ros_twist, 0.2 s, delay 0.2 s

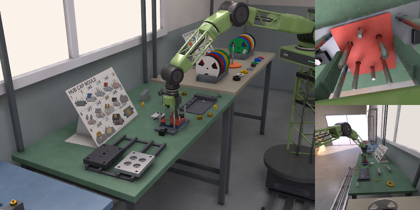R 1107 109 40, 0 1 -100, -82 -57 0, 92. Base. Camera 1905 1583 788, -40 -84 -37, -90 44 -2

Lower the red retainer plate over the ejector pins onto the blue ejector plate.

twist: {linear: {x: 0.000, y: 0.000, z: 0.000}, angular: {x: 0.00, y: 0.00, z: 0.00}}
gripper: {position: 0.104}
cmd_vel: {linear: {x: 0.000, y: 0.000}, angular: {z: 0.00}}
